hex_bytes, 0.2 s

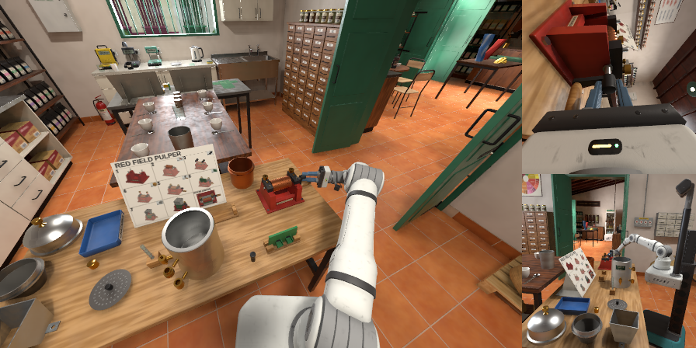R 224 625 683, -100 2 6, -2 -100 3, 25. Base. Camera 719, 0 66 75, 100 0 0

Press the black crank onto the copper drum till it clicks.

8178017FA800800800FF3800800800
